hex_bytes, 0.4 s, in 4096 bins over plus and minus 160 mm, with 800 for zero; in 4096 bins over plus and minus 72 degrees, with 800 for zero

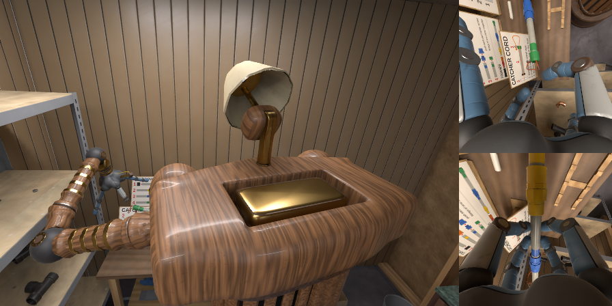R -262 895 1058, -46 88 7, -49 -19 -85, 30, tips 0 -24 178, 25 0 178, 0 25 179, -24 0 178. L -535 705 980, 23 95 21, 68 0 -73, 42, tips 0 31 163, 144 0 160, 0 -30 163, -146 0 157. Base. Camera 1127, 2 39 92, 100 -5 0

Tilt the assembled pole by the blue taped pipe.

7F07F77B27EB7EB806ED38008008007FF80D7FF8027EB7EB8008008007D98008347FD7FD811CD68007F47EA7D28008157FE8407D6847800837800800800
